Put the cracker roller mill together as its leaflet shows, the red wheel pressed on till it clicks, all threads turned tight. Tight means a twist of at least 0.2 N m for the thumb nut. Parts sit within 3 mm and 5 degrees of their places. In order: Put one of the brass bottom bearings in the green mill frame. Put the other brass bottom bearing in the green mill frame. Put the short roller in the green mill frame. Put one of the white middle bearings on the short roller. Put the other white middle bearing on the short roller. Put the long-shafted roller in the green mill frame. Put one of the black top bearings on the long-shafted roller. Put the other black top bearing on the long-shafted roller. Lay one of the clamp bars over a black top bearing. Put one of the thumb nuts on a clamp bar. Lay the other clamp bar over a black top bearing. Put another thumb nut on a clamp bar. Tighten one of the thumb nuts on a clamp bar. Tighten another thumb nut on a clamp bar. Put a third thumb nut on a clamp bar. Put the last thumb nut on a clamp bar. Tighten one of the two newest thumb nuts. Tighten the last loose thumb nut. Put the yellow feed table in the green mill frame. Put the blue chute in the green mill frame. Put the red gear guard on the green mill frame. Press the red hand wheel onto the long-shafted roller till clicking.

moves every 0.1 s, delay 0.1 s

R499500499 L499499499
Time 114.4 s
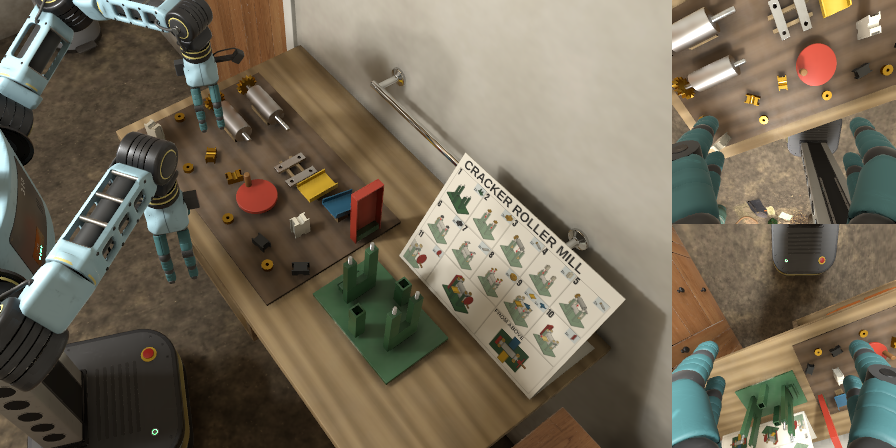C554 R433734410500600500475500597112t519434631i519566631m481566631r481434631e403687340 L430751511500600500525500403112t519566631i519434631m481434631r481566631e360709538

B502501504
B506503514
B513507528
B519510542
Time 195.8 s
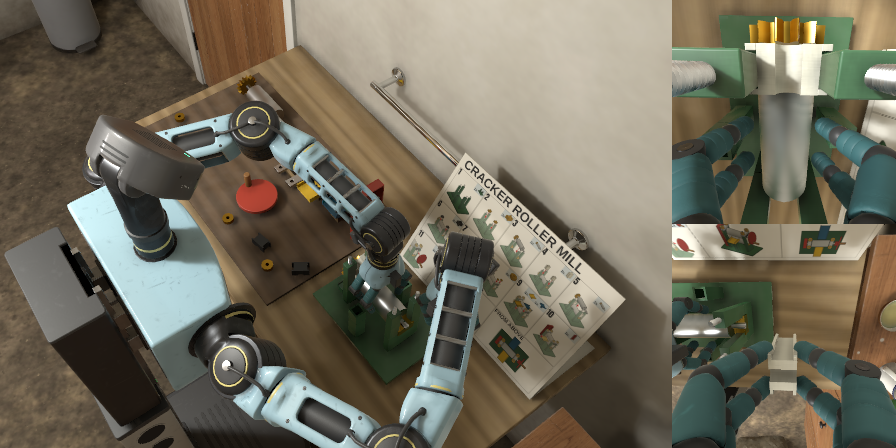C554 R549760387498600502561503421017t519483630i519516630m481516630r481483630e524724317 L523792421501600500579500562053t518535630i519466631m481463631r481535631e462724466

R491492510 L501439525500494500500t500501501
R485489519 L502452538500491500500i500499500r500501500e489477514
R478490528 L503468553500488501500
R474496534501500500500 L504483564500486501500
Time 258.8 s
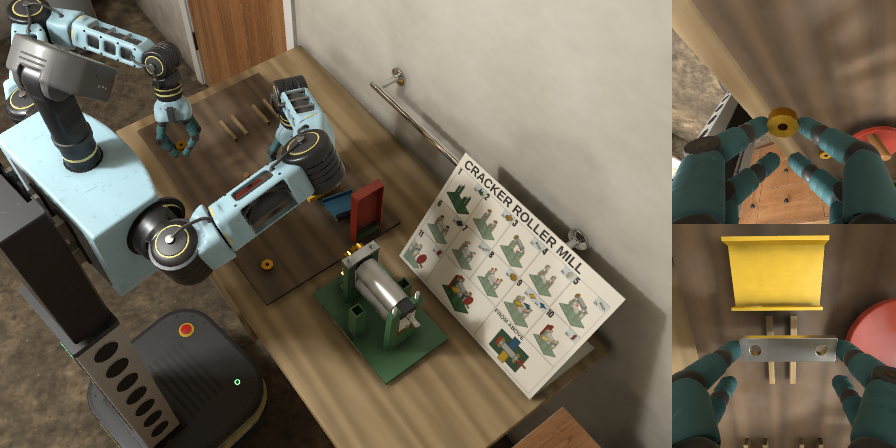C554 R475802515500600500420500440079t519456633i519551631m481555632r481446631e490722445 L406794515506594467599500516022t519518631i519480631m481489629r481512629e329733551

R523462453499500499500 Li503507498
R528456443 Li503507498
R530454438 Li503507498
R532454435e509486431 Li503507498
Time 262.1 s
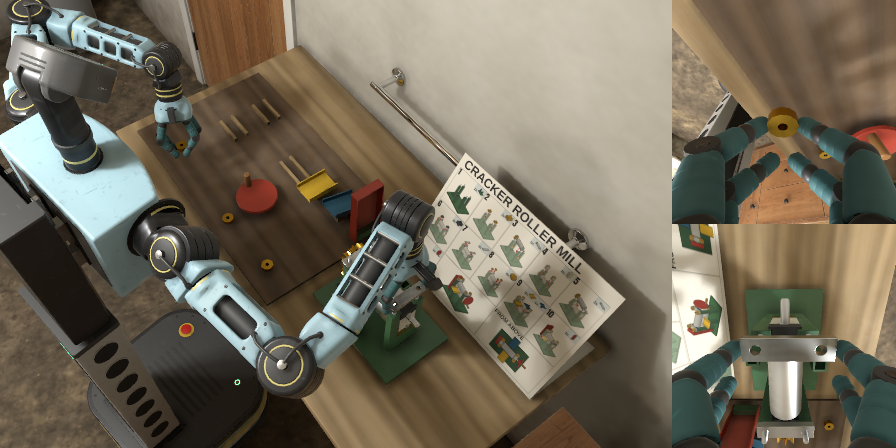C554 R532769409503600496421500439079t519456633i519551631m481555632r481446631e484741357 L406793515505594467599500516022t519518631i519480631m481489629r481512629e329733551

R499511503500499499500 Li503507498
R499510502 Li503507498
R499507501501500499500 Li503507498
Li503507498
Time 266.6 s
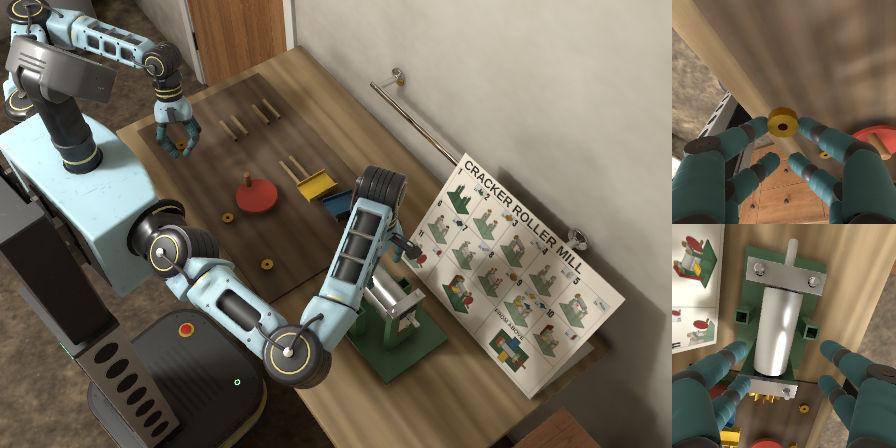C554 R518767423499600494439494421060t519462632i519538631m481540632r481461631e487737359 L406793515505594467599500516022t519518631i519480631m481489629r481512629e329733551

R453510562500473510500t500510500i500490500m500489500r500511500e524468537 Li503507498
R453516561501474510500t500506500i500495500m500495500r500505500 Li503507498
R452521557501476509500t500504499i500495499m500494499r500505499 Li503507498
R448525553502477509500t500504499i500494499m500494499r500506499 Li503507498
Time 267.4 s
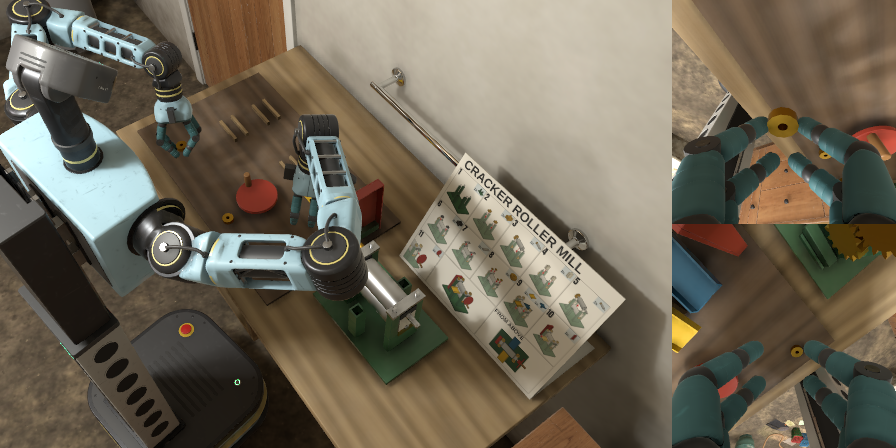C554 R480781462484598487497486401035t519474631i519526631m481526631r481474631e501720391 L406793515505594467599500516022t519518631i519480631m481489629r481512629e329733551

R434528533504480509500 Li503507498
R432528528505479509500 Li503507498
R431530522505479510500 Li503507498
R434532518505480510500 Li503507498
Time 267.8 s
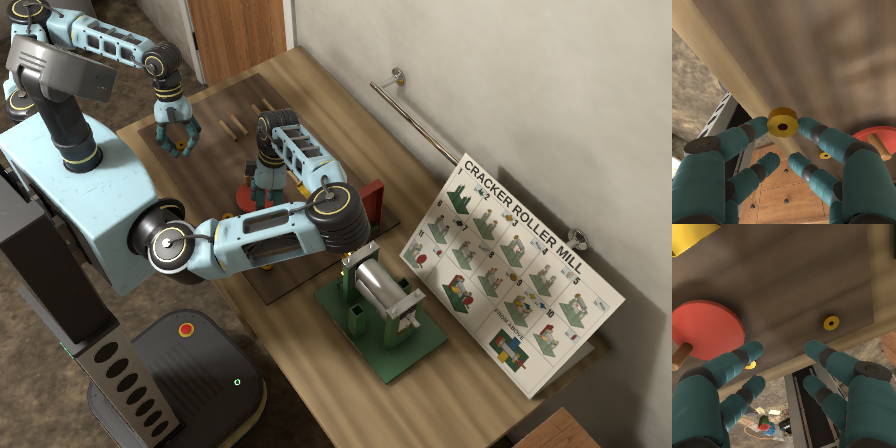C554 R456791473478596484524490403036t519474631i519526631m481526631r481474631e502719413 L406793515505594467599500516022t519518631i519480631m481489629r481512629e329733551

R439534514505482509500 Li503507498
R449532511505485508500e490518541 Li503507498
R461527508504488506500 Li503507498
R475518505503492504500 Li503507498
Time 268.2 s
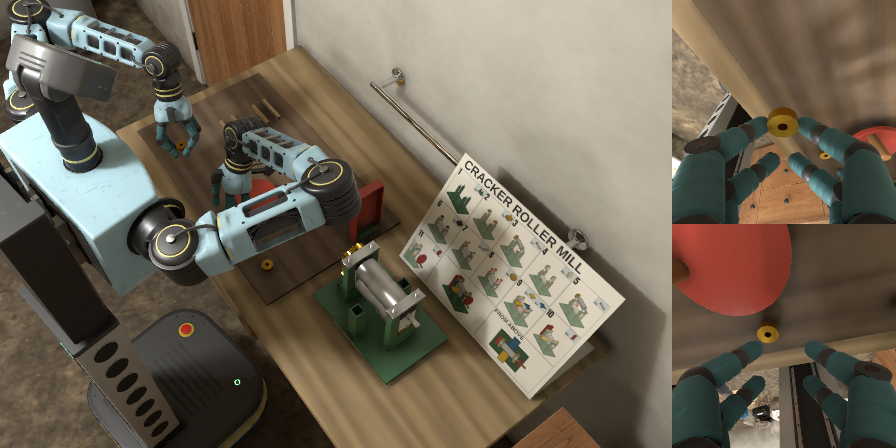C554 R435803478472594482545497411036t519474631i519526631m481526631r481474631e498725431 L406793515505594467599500516022t519518631i519480631m481489629r481512629e329733551

R488509502 Li503507498
R496503500 Li503507498
Li503507498
Li503507498
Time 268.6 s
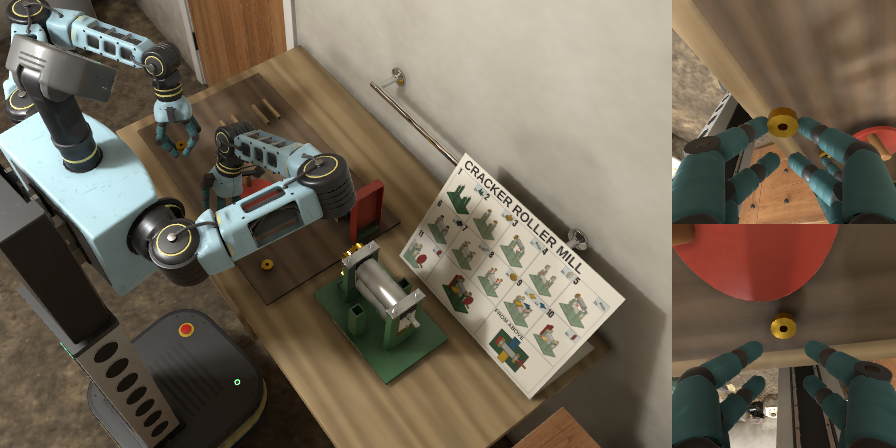C554 R431806479471594483550499413036t519474631i519526631m481526631r481474631e496728436 L406793515506594467599500516022t519518631i519480631m481489629r481512629e329733551

Li503507498
Li503507498
Li503507498
R501500498 Li503507498
Li503507498
Li503507498
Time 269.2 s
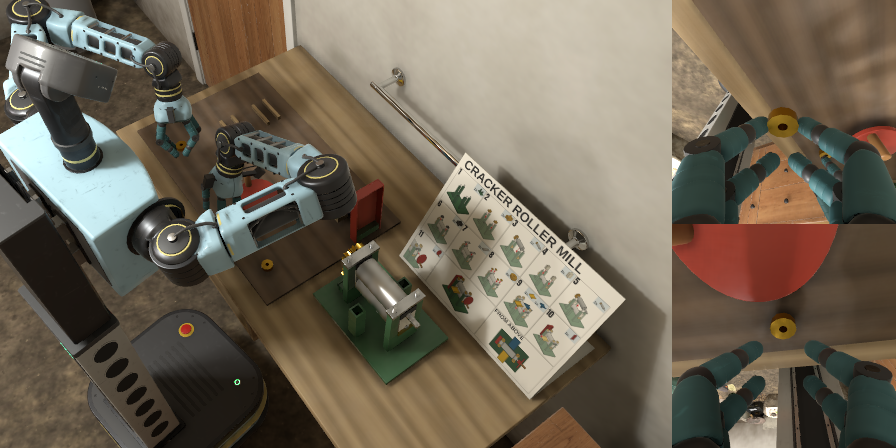C554 R431807478471594483550500413036t519474631i519526631m481526631r481474631e496728436 L406794515506594467599500516022t519518631i519480631m481489629r481512629e329733551

R500500499 Li503507498
Li503507498
Li503507498
R500500499500499500500 Li503507498
R500501498500493501500 Li503507498
R501501498500486501500 Li503507498
R501502498500480500500 Li503507498
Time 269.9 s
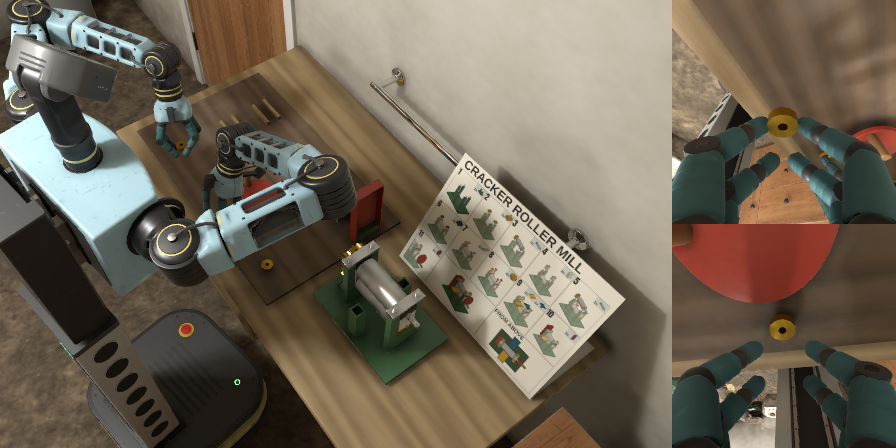C554 R431807478471594482552500415036t519474631i519526631m481526631r481474631e496728436 L406793515506594467599500516022t519518631i519480631m481489629r481512629e329733551

R502503498500478500500 Li503507498
R501509498501483500500 Li503507498
R501514498501489500500 Li503507498
R500517498 Li503507498
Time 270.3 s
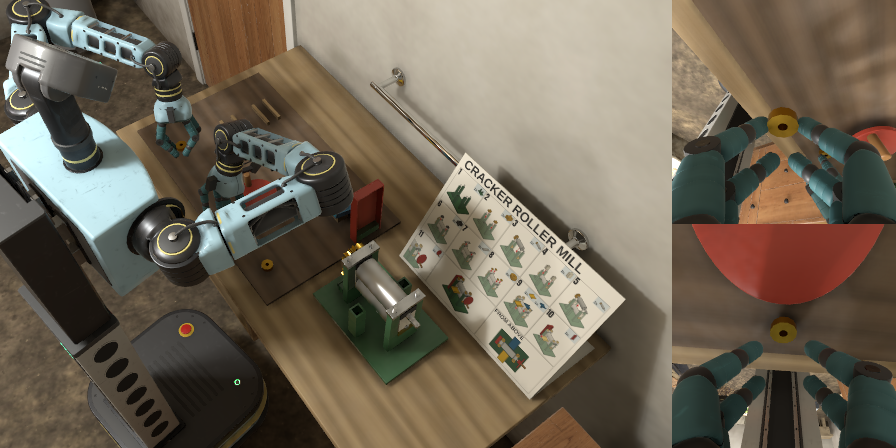C554 R432808478476594475571500430036t519474631i519526631m481526631r481474631e495730439 L406794515506594467599500516022t519518631i519480631m481489629r481512629e329733551

R500515499500498500500 Li503507498
R500510499 Li503507498
Li503507498
Li503507498
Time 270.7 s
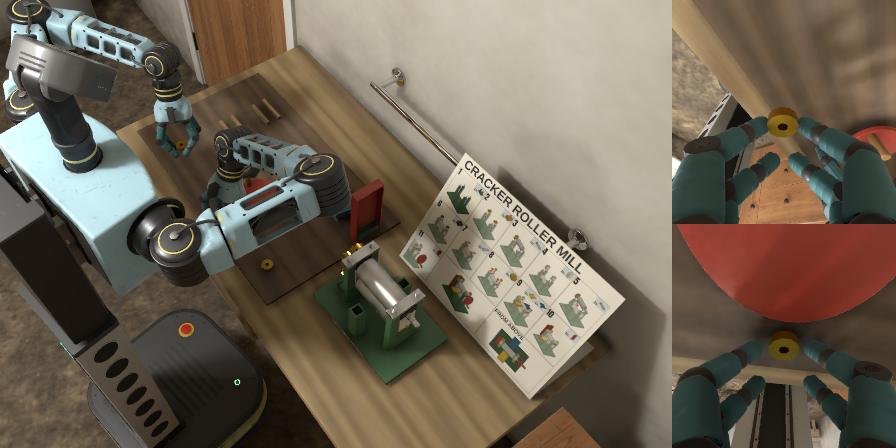C554 R432814478477594474574500433036t519474631i519526631m481526631r481474631e494733441 L406793515506594467599500516022t519518631i519480631m481489629r481512629e329733551

Li503507498
Li503507498
Rt500506500i500494500m500494500r500506500 Li503507498
Rt500502500i500498500m500497500r500502500 Li503507498
Rt500504499i500492498m500492498r500508498 Li503507498
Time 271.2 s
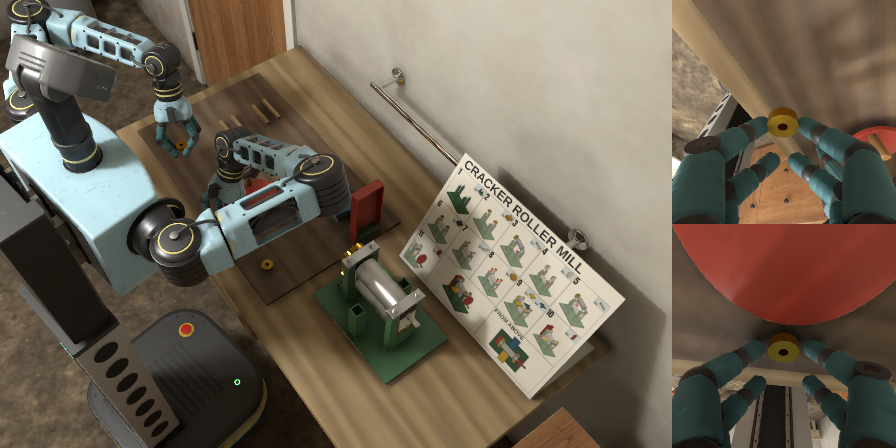C554 R432814478477594474574500433031t519477631i519524631m481524631r481476631e494733441 L406794515506594467599500516022t519518631i519480631m481489629r481512629e329733551

Rt500508498i500486496m500487496r500513496 Li503507498
R499500499t500510497i500484495m500485495r500516495 Li503507498
Li503507498
R499498499t500509498i500488496m500493498r500507498 Li503507498
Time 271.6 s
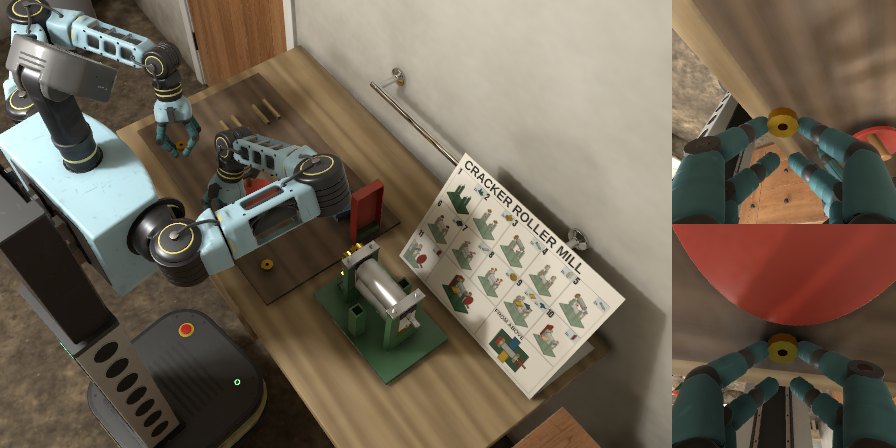C554 R432814478477594474574500433020t519481630i519517630m481511627r481489627e494733441 L406794515506594467599500516022t519518631i519480631m481489629r481512629e329733551

R500488499i500487496m500496499r500504499 Li503507498
R500477499 Li503507498
R500471499 Li503507498
R500472498 Li503507498
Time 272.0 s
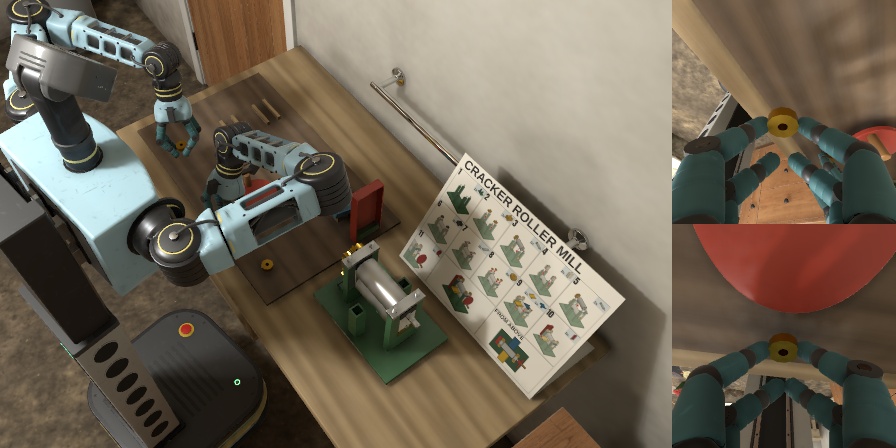C554 R432809478477594475574500433020t519482630i519518630m481507627r481493627e494731440 L406794515506594467599500516022t519518631i519480631m481489629r481512629e329733551

R500481499 Li503507498
R500490499 Li503507498
Li503507498
Li503507498
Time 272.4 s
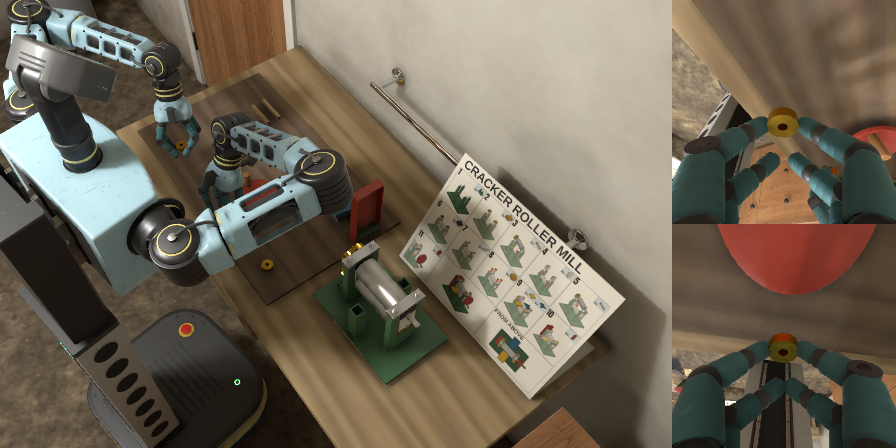C554 R432803478477594475574500433020t519481630i519518630m481507627r481493627e495728439 L406794515506594467599500516022t519518631i519480631m481489629r481512629e329733551

Li503507498
Li503507498 B500500499
Li503507498 B500497493
Li503507498 B500491480
Li503507498 B500484465
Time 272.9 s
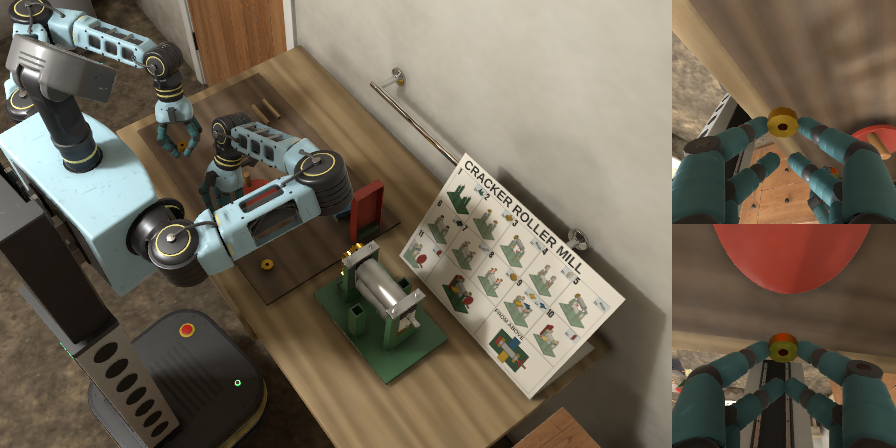C554 R433803477476594475573500432020t519481631i519518630m481507627r481493627e495728438 L407794514505594466599500515022t519518631i519480631m481489629r481512629e330733551

Li503507498 B499478452
Li503507498 B499473442
Li503507498 B498469434
Li503507498 B498467428
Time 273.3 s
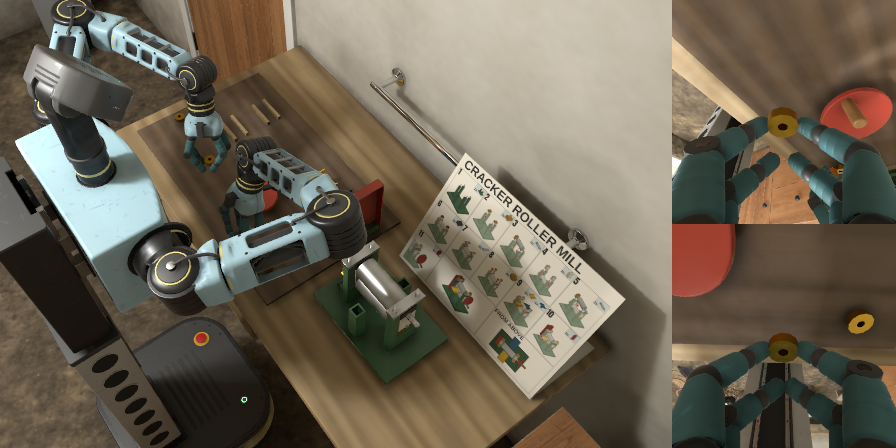C554 R447803460473594479562500421020t519481631i519518630m481507627r481493627e501728415 L427793501500594466600500500022t519518631i519480631m481489629r481512629e354733551

Li503507498 B498467426
Li503507498 B498468428
Li503507498 B498469433
Li503507498 B499473441
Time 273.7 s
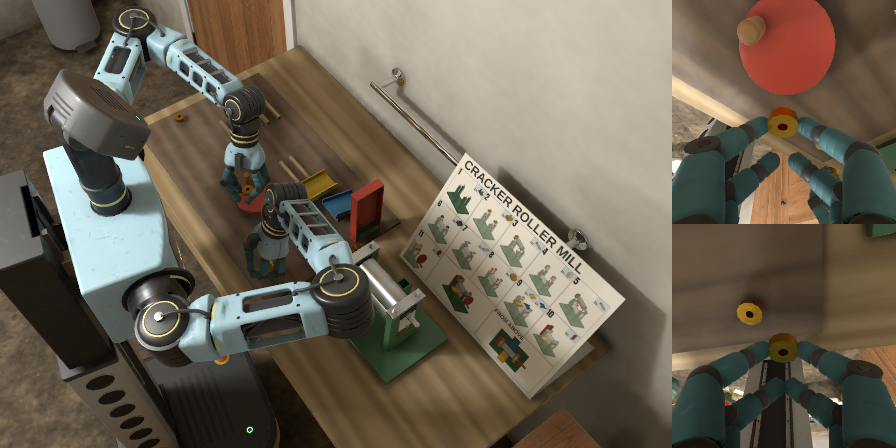C554 R460803435469594485543500410020t519481631i519518630m481507627r481493627e504728379 L450794479492594467598500478022t519518631i519480631m481489629r481512629e389733543

Li503507498 B499478451
Li503507498 B499483463
Li503507498 B500489477
Li503507498 B500496491
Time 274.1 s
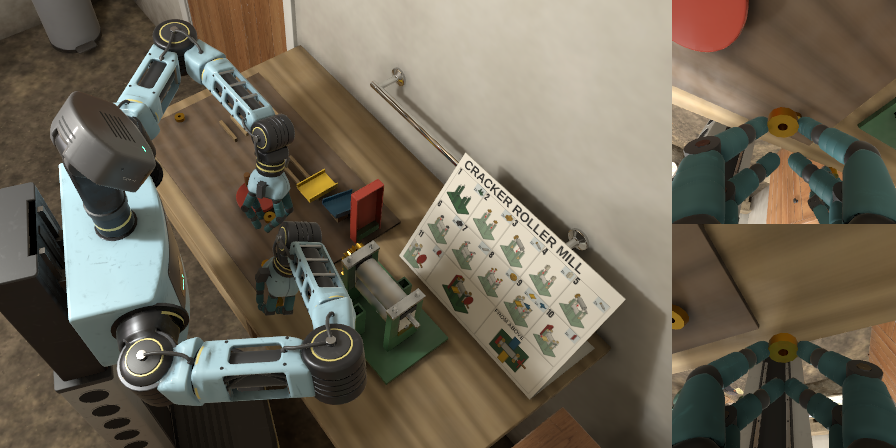C554 R466803417467594490531501405020t519481631i519518630m481507627r481493627e501728354 L462793462488594469594500465022t519518631i519480631m481489629r481512629e412733533

Li503507498
Li503507498
Li503507498
Li503507498
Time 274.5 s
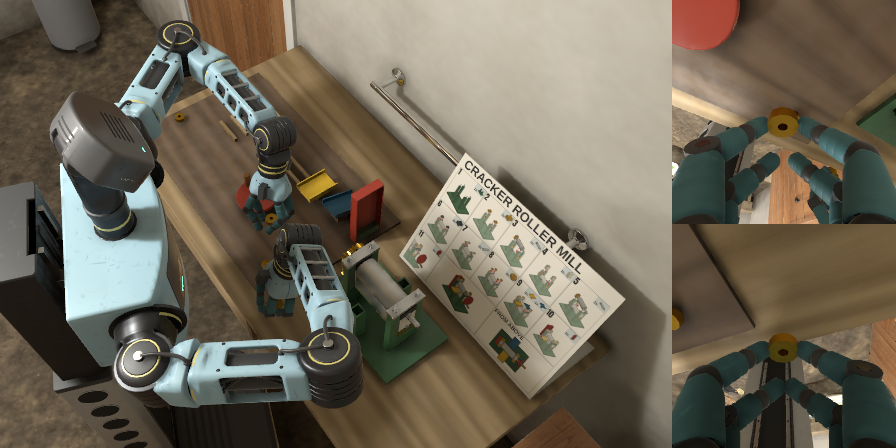C554 R466803417467594490530500405020t519481631i519518630m481507627r481493627e500728351 L462794462488594468593500464022t519518631i519480631m481489629r481512629e414733532

Li503507498
Li503507498
Li503507498
Li503507498
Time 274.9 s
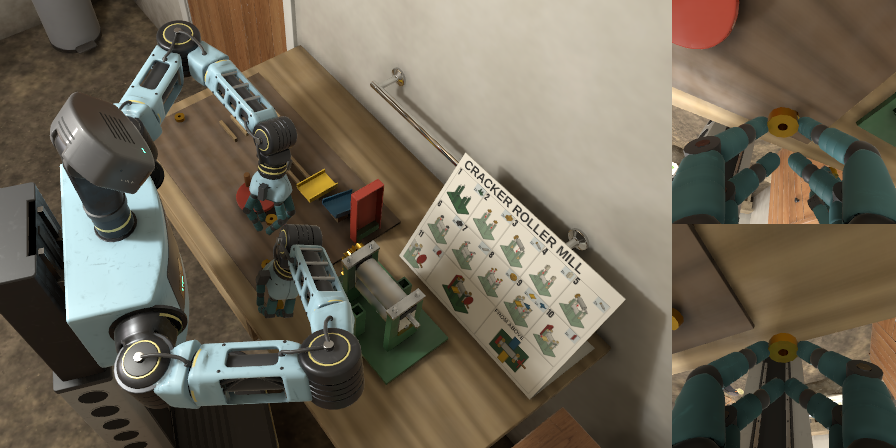C554 R466803417467594490530500405020t519481631i519518630m481507627r481493627e500728351 L462794462488594468593500464022t519518631i519480631m481489629r481512629e414733532

Li503507498
Li503507498
Li503507498
R500497499500499500500 Li503507498
R504488498502495499500 Li503507498
R510477496503490498500 Li503507498
R517462493505483496500 Li503507498
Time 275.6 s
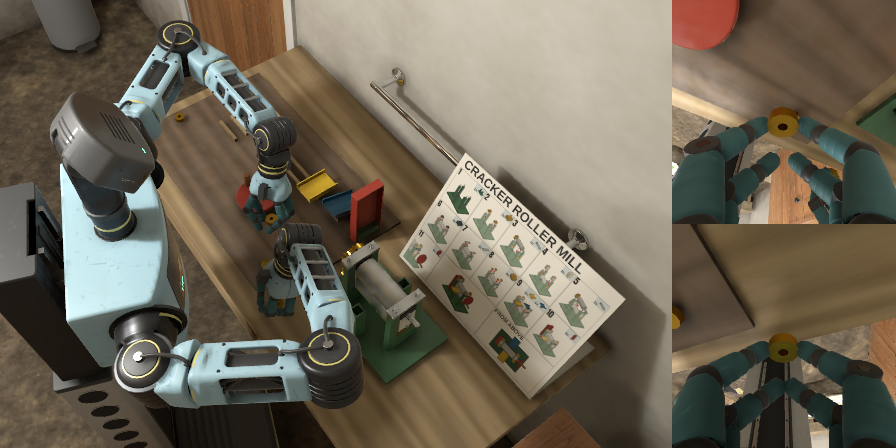C554 R467802417467594490532501405020t519481631i519518630m481507627r481493627e500727351 L462794462488594468593500464022t519518631i519480631m481489629r481512629e414733532

R524452491506476495500 L500497498500499500500i503507498
R530446490507468495500 L505488496502495500500i503507498
R536447488506462494500 L512476494503489500500i503507498
R543454486506456493500 L524462489505480501500i503507498
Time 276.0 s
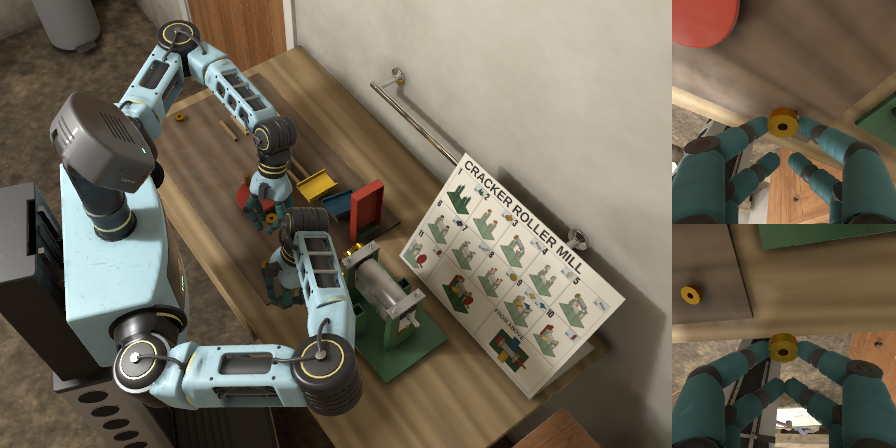C554 R475786414475596489557505418020t519481631i519518630m481507627r481493627e499721345 L463792462489594469594500466022t519518631i519480631m481489629r481512629e415732532

R548462484505451492500e494486489 L535454484507471501500i503507498
R552468483503447492500 L547453478508460501500i503508497r500499499
R553472483501445492500 L555457473508451500500t500495499i503510497m500502499r500498499e544468472
R553478483498444492500 L559462470506445499500t500494498i503511496m500504498r500496498e543465466
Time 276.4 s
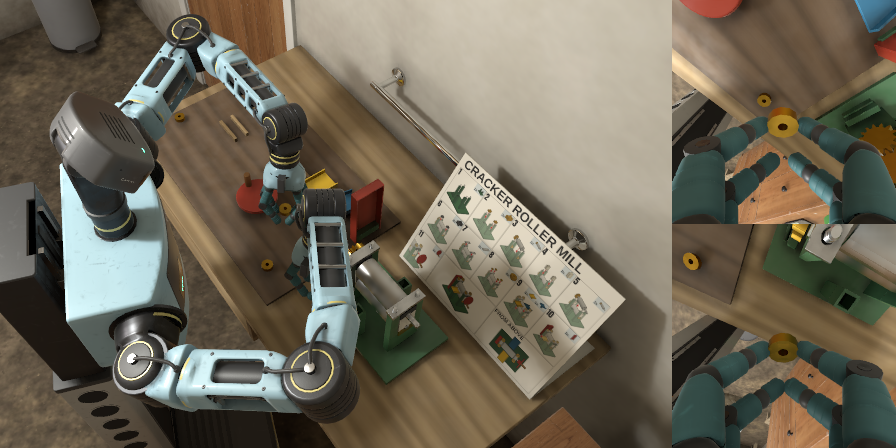C554 R492771410491599487593504463020t519481631i519518630m481507627r481493627e497716340 L475778457497596474600503499022t519518631i519480631m481489629r481512629e425725528

R553484483496444493500 L561468469504442497500t499493498i503512496m500505498r500496499
R553490484493444493500 L563477470501441495500t499491497i503513495m500505498r500495498
R552496484491446493500 L563486471499442493500i503514495m500505498r500495498
R548501485490450494500 L560495473497446492500t500491497i503514495
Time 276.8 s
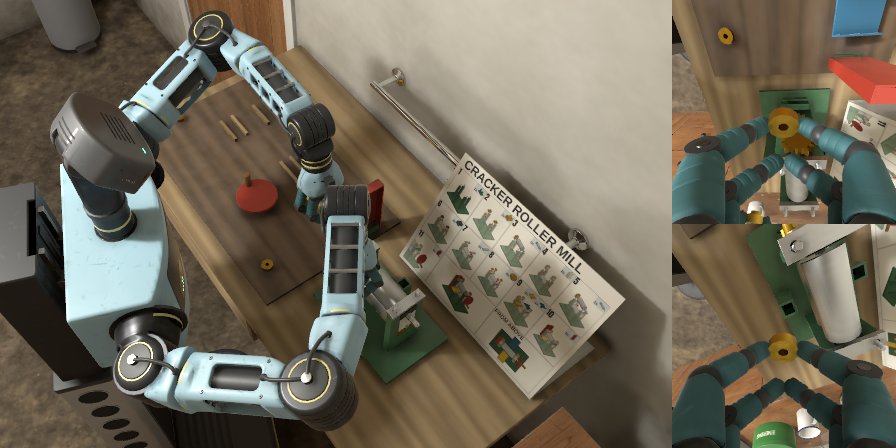C554 R512765405509598484595496532020t519481631i519518630m481507627r481493627e496716338 L498766448513598484577500564021t518518631i519481631m481493627r481508628e441713515

R542505487489457494500 L553502476496452492500i503514495
R532506490490466495500 L541505481495462492500i503514495
R523505493492476496500 L529506487496473493500i503514495
R512503496496486498500 L515504494497485495500i503514495
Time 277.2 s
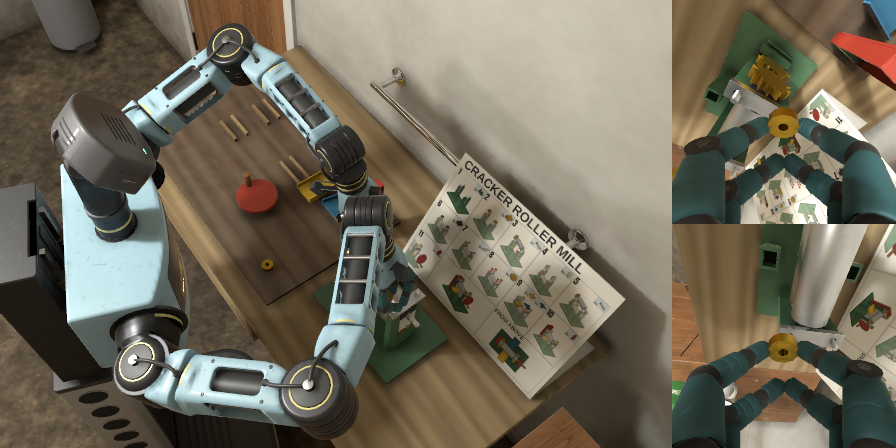C554 R529766400525595482563498577020t519481631i519518630m481507627r481493627e496717336 L519765439528596493525499597020t518518631i519481630m481494627r481507627e452709500

R504501499498494499500 Li503514495
L500501501i503514495
Li503514495
Li503514495
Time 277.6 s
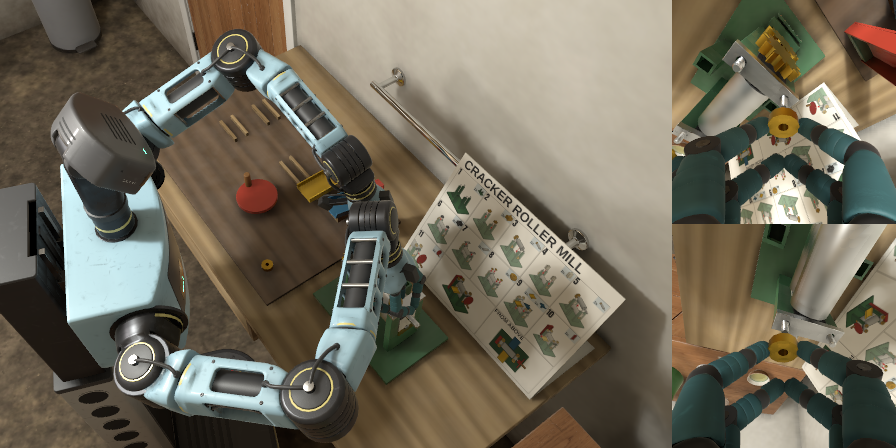C554 R532767399529594482553500585020t519481631i519518630m481507627r481493627e496718335 L523766438532594495512501599020t518518631i519481630m481494627r481507627e453709497

Li503514495
Li503514495
Li503514495
R498499501 L498500501i503514495
Li503514495
Li503514495
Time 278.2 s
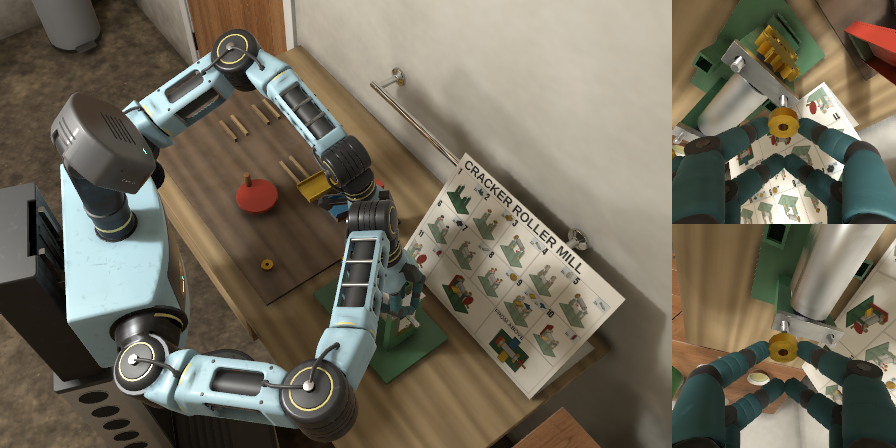C554 R532767399529594482554500584020t519481631i519518630m481507627r481493627e496718335 L523767438533594495513501599020t518518631i519481630m481494627r481507627e453710497

Li503514495
Li503514495
Li503514495
R499503500 L499502500501500501500i503514495
R500507500 L500507499502500501500i503514495
R500510500499500501500e501501503 L500510499502500502500i503514495
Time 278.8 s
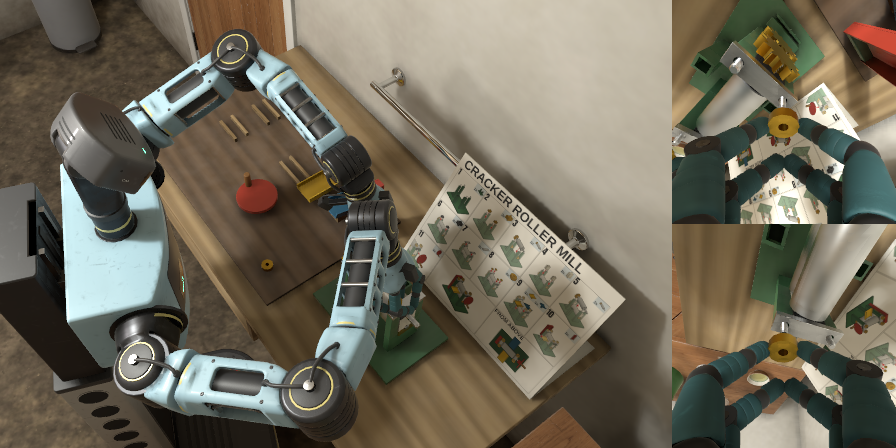C554 R532767399529594482554500584020t519481631i519518630m481507627r481493627e496718336 L523767438532595495513500599020t518518631i519481630m481494627r481507627e453710497

R500509500 L499510499501500501500i503514495
R499505500500500500500 L499506500i503514495
R498502500 Li503514495
Li503514495
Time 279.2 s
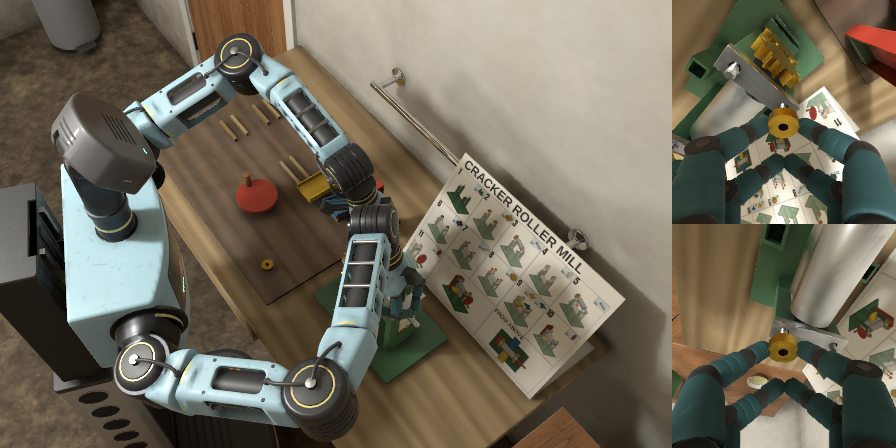C554 R533770399528594481554501584020t519481631i519518630m481507627r481493627e497718336 L523771438531595497513499599020t518518631i519481630m481494627r481507627e455711496

Li503514495
Li503514495
Li503514495
R499502500 L498502501i503514495
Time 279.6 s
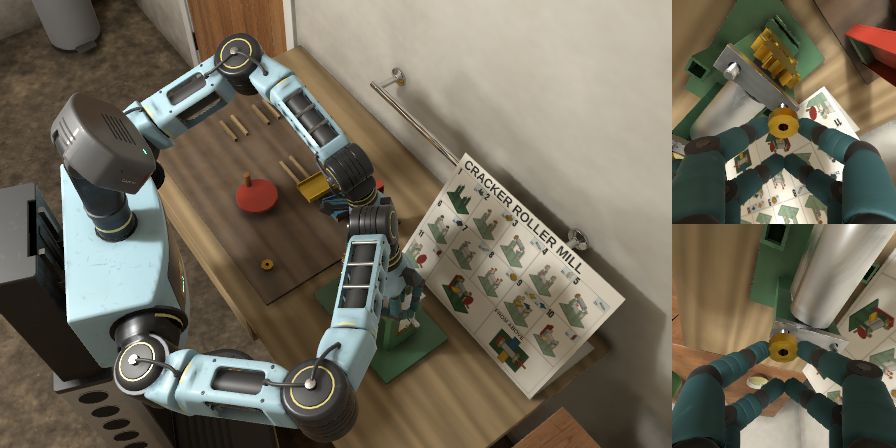C554 R532771399529594481554500584020t519482631i519518630m481507627r481493627e497718336 L523771438531595497513499599020t518518631i519481630m481494627r481507627e455711496

R499505500 L498506501i503514495
R499506501 L499507500i503514495e501500498
L499504500i503514495
Li503514495
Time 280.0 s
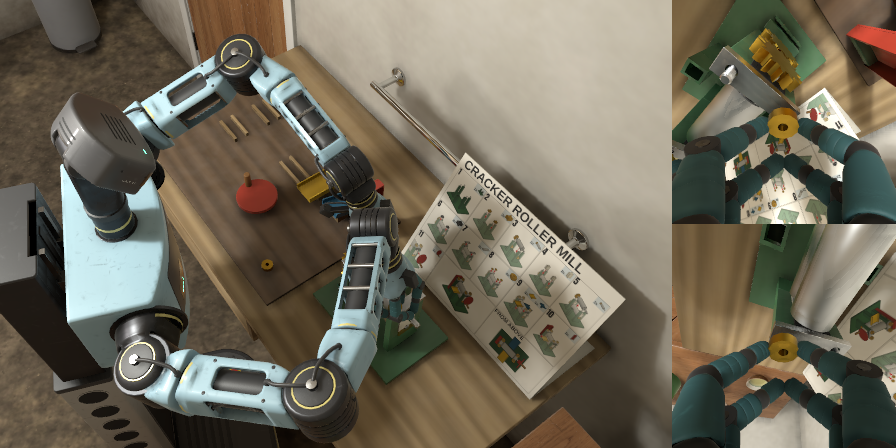C554 R533772399528594481554500584020t519482630i519518630m481507627r481493627e497719336 L523773438531595497513499599020t518518631i519481631m481494627r481507627e455711496

Lt500493498i503512496m500501500r500499500
Lt500496499i503508498m500496502r500504502
Lt501497499i503506498m500495502r500505502
R498500499500508500500t500509497i500485495m500497499r500503499 L498500500500508500500t501496499i503507498m500496501r500504501
R497500498500521500500i500485494 L498500498500521500500i503507498r500502500
R496500498500538500500 L497500497500538500500i503507498
